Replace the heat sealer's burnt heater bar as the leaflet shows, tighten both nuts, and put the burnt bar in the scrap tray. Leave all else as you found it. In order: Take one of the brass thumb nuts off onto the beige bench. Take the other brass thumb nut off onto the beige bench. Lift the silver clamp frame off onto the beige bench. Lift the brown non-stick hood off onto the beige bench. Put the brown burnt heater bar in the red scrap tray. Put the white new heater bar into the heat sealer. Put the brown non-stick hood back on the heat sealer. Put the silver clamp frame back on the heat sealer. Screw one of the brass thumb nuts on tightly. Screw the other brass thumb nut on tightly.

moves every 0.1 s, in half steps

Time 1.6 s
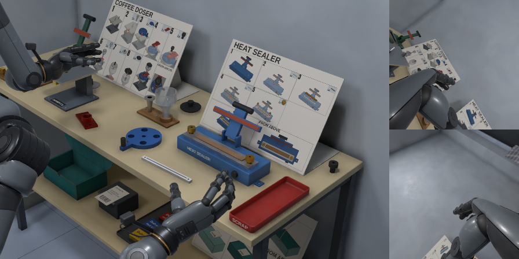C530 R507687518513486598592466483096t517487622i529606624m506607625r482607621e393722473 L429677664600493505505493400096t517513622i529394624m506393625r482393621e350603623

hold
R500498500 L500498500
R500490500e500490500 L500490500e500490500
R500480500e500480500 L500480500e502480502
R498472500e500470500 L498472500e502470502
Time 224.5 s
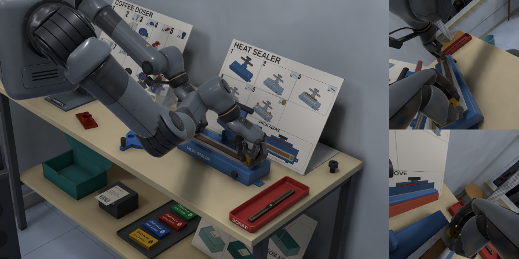C530 R542733617500600500593500463015t511531622i525563623m506562623r487540560e485670545 L499733657500600500423500563014t520468623i525439624m506436624r487460560e411641704

R502498502500568500500t511521493m500494498r500501498 L505500505502564500500r500499498
R503496504500574498500 L507500505502572500500t495484494m500509496e539522477
R505496505500576498500t513521493m500498499r500501499 L509500503500576502500t493486495r500499499
R510496509500586498500 L509500503500586502500t491486495m500510496r500499499
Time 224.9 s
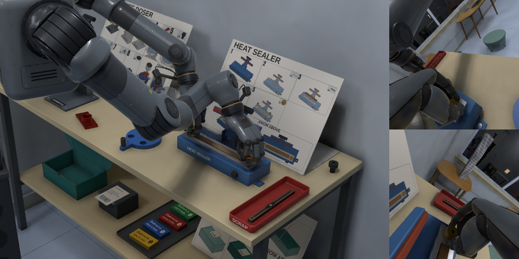C530 R541733616499600500563500422011t510533622i525563623m506557621r487541558e481669561 L498733657500600500463500593009t524464622i525441623m506436624r487459558e419642700

R510496509500590498500t514521494i499489497m500497499r500501499e505432613 L515498504500592500500
R509496507500564498500t510520494m500497499e511442575 L517498503500564500500t496485494i500505498m500511496r500499499
Rt507519494r500501499 L516496501500524500500
R508498501500506500500m500494498
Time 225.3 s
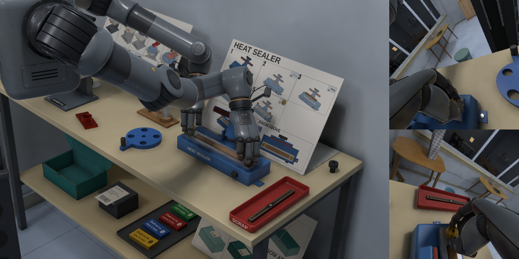C530 R541733617500600500517500401012t510534622i525566624m506559622r486542557e482660576 L498733657500600499513501599002t526459620i524444622m506436624r486458557e429644694

R508498499 L514496500
Li500505499
L514492500
L510486500
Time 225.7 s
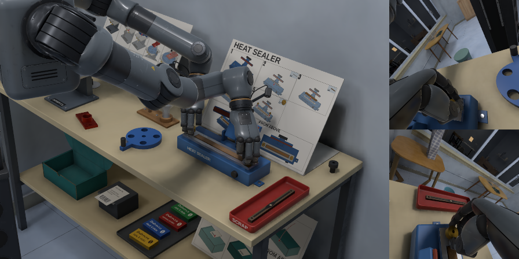C530 R541732617500600500516500401012t509534622i525565624m506558622r486543556e482659576 L498733657500600499514501599002t526459620i524444623m506436624r486458556e429644694

L508478501
R506498501 L504470501t493490497m500511497
L507472503t494496499i500501500
L507476505t494498500m500508498
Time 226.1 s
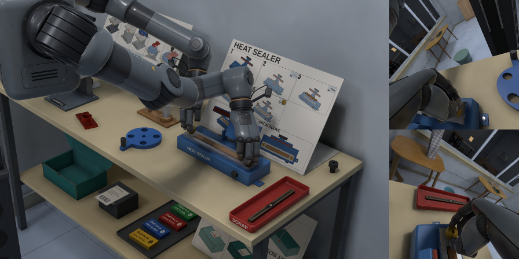C530 R541732617500600500516500401012t509533622i525565624m506558622r486543556e482659577 L497729657500600499514501599000t523454619i524444623m506440624r486458556e427642696

Rt510518495i499489497 Lt495501501i500501500m500505499
Lt496513504i500496501m500494502r500502510
Rm500495498
R506498501t510517495m500496498 L500500500i500496501
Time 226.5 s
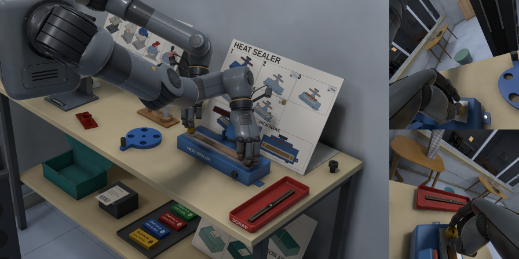C530 R541732617500600500516500401012t509533622i525565625m506558622r486543556e482659576 L498727657500600500514500599006t517464623i525441624m506440624r487460564e427641696

Rt510516495i499490497 L500500500
Rt510515495m500497498 Lt500503500i500497500m500498500
Rt510514496 Lt500508500i501492500m500493500
R508498499t510516495m500496498 L502502500t500513500i501487500m500487500
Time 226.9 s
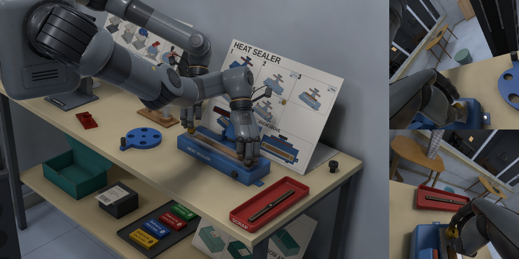C530 R541732617499600500516500401012t510533622i525565625m506558622r486543556e482659577 L498727657500600500514500599020t517471623i525434624m506435624r487460566e427641696

Rt510519494i499488497m500494498
Rt511520493i499488496m500494497
R506498501
Rt511519494
Rm500495498 L506500501
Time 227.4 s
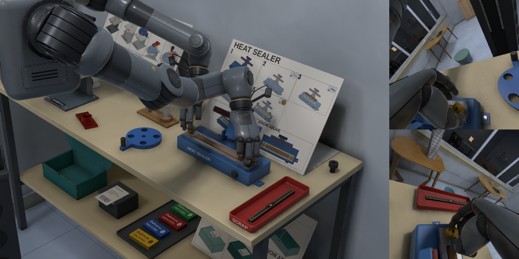C530 R541733617499600500516500401012t510533622i525565625m506558622r486543556e482659577 L498727657500600500514500599038t517480623i526426625m506426624r487460566e427641696

L512500502
L511508502
L506520501
L502524500
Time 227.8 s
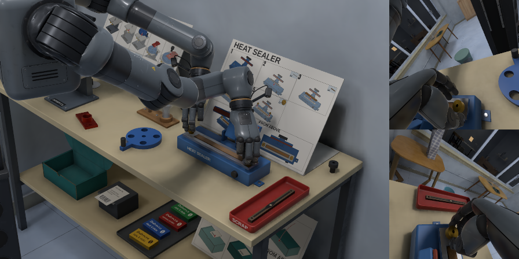C530 R541732617499600500516500401012t510533622i525565625m506558622r486543556e482659577 L499729658500600500514500599038t517480623i526426625m506426624r487460566e428643695

L502520500
L502512500
L502504500
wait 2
Rt506510497i499493498m500497498 Lt500506500i500495500m500495500
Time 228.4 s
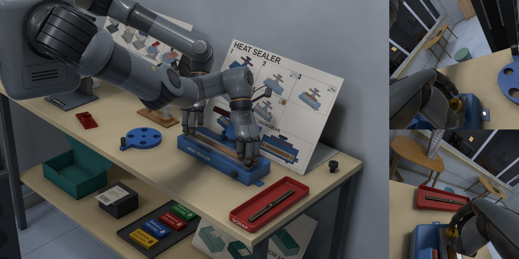C530 R541732617499600500516500401012t510533622i525565625m506558622r486543556e482659577 L499732658500600500514500599038t517480623i526426625m506426624r487460566e429644694

Rt501501500i500499500m500499500 Li501494500m500494500
Rt500499500i500501500m500501500
R506498501t501499500i500502500m500502500 Li500498500
Rt501498500i500502500m500502500
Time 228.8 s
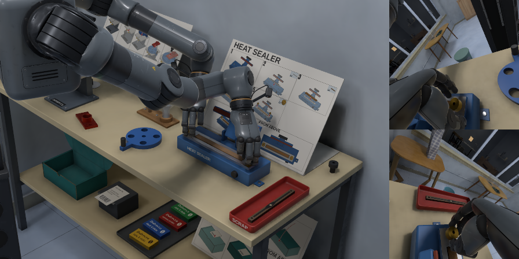C530 R542732617500600500516500401016t508531622i525566625m506560623r486543556e482659577 L499732658500600500514500599049t516486623i527420625m506420624r487460566e429644694

Rt501498500i500503500m500502500
Rt504491501i501507500m500509501r500499503
Rt507484501i501512500m500518501r500498506
Rt508483501i501512500m500522501r500497507
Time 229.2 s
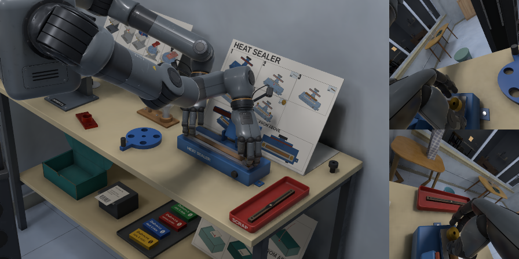C530 R542732617500600500516500401034t512522623i526574625m506570624r487541559e482659577 L500732658500600500514500599050t516486623i527420625m506420624r487460566e429644694

Rt504491500i501506500m500512501r500499506
Rm500503501r500500504
Rm500498500
Rm500498500r500500502
hold
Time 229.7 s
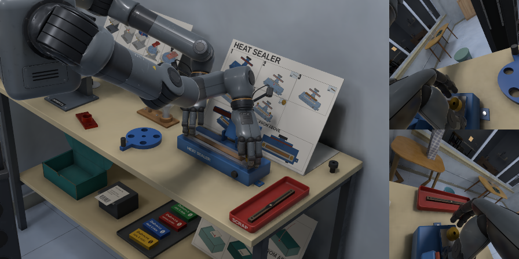C530 R542732617500600500516500401051t516513623i527580625m506581624r487540566e482659577 L500732658500600500514500599050t516486623i527420625m506420624r487460566e429644694

hold
hold
R500494500 L500496500
R500484500t501501500 L500484500
R498470498 L498468498
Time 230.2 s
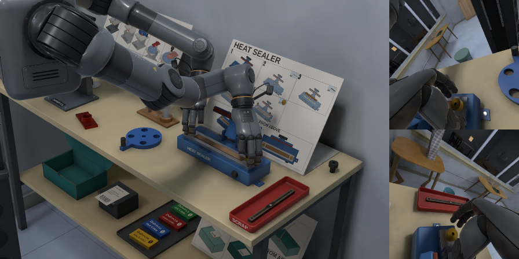C530 R542731617500600500516500401051t516513623i527580625m506580625r487540567e482659576 L500731658500600500514500599050t516486623i527420625m506420624r487460566e429643694

R493452493 L493450493e490470522
R498442498504500497500e527504457 L490448491
R498454500e560470449 L490460491
R492478489498484502500e575452441 L493478493500484502500
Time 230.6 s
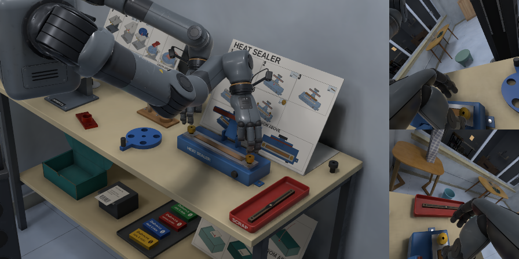C530 R541719617502600501518501402050t517514623i527580625m506580625r487540567e489658567 L498720656501600500512500599050t516486623i527420625m506420624r487460566e426638698

R493498485495452505500e557468432 L497490496498452502500
R496504490497426505500e538484427 L500498500498426500500
R497502496498416502500e530488426 L498500500500416500500
R498500498500418502500 L496498499500416500500
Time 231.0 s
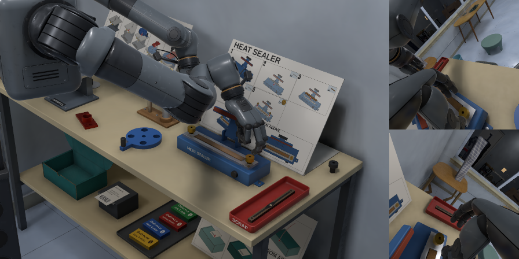C530 R541720615500600499567499425050t517514623i527580625m506580625r487540567e499653551 L498720656499600501459499591050t516486623i527420625m506420624r487460566e416634704

R498500498500422502500 L497498496498422498500
R500502498500426502500 L499500496498426498500e441522508
R502502500500428502500 L499500496498428498500
R500500500502428500500 L500500498498428498500
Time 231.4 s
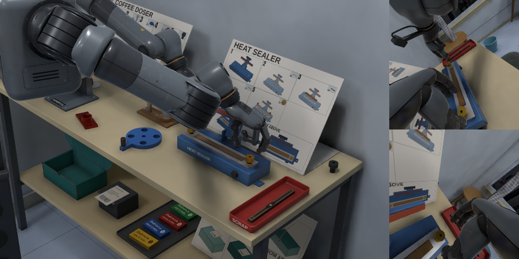C530 R541720615500600499596500473050t517514623i527580625m506580625r487540567e503649537 L498719656499600500417499555050t516486623i527420625m506420624r487460566e404637706

R500500500502424500500 L500500500500422498500
R500500498502422502500 L502500500500418498500
R499490494503444495500 L500490498501440494500
R494480489504474489500 L495482497502470488500
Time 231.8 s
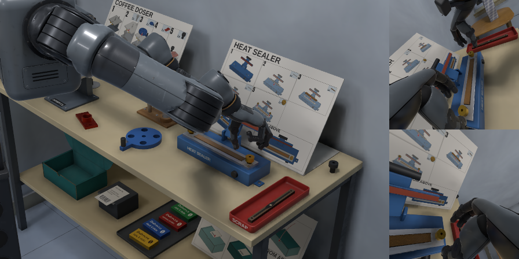C530 R540718614503600500598497520050t517514623i527580625m506580625r487540567e504643524 L497718655502600499400502510050t516486623i527420625m506420624r487460566e394653701

R490470479507490481500 L488472498503486481500
R484462466511492472500 L479464497502488475500
R482460454513490467500 L475458496501486471500
R483464446513490467500e479482433 L473456496501486469500
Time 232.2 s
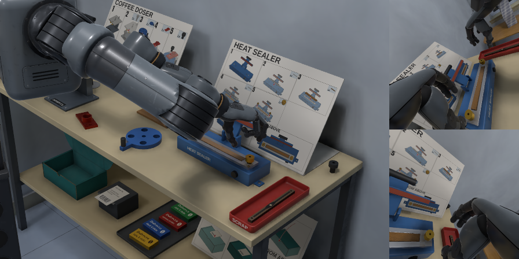C530 R537710607524597508593475526050t517514623i527580625m506580625r487540567e501641512 L494710655521598501402521500050t516486623i527420625m506420624r487460566e383657698

R484468442513490467500e477478435 L474458500501486469500
R486468441513490467500 L474460502501486469500
R486470443513492467500 L474460504501486471500
R486470441513490467500 L472460505503486471500
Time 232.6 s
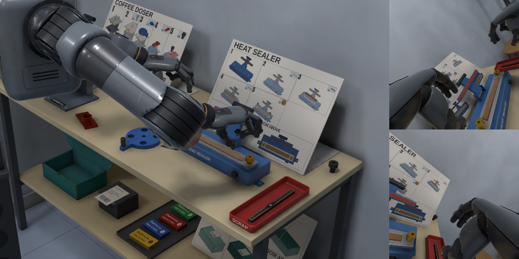C530 R534703595546587519582451530050t517514623i527580625m506580625r487540567e495636498 L489700656542591505410542490050t516486623i527420625m506420624r487460566e367661691

R486470441513490467500 L478466502502488475500
R486472441513490467500 L484478503501490482500
R490478453509492472500 L492488501500494490500
R495486468507494481500
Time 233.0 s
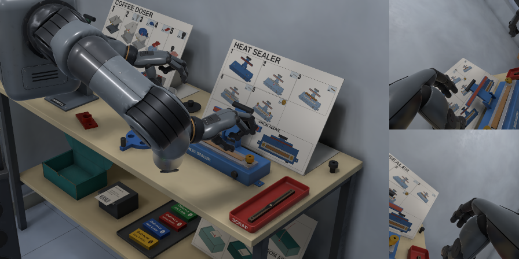C530 R532696584562573528566432531050t517514623i527580625m506580625r487540567e488631488 L486695656552585508416552485050t516486623i527420625m506420624r487460566e358664683

R499492484504498489500
hold
hold
hold
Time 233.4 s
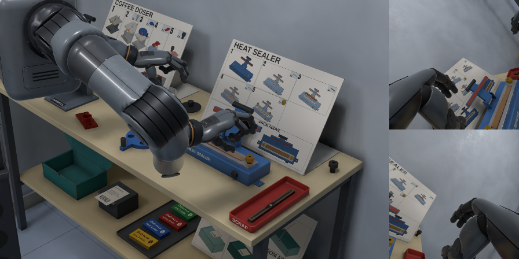C530 R532696583564571530564430530050t517514623i527580625m506580625r487540567e487630487 L486696656551585508416552485050t516486623i527420625m506420624r487460566e358664683

hold
hold
R500500500
R500500498
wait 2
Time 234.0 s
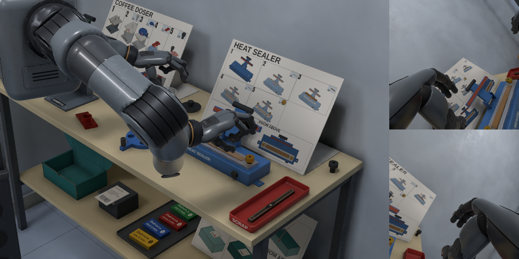C530 R532696582564571530564430530050t517514623i527580625m506580625r487540567e487630486 L486696656551585508416552485050t516486623i527420625m506420624r487460566e358664683

L500500498
hold
hold
hold
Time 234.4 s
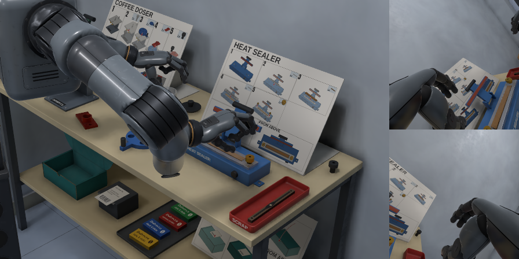C530 R532696582564571530564430530050t517514623i527580625m506580625r487540567e487630486 L486696656551585508416552485050t516486623i527420625m506420624r487460566e358665682

hold
hold
hold
hold
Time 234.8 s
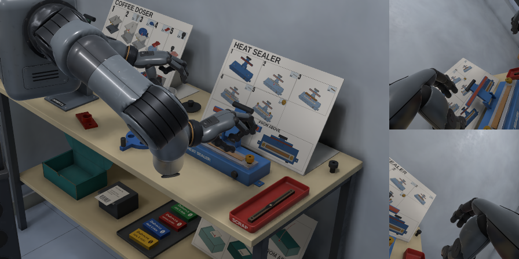C530 R532696582564571530564430530050t517514623i527580625m506580625r487540567e487630486 L486696656551585508416552485050t516486623i527420625m506420624r487460566e358665682

done
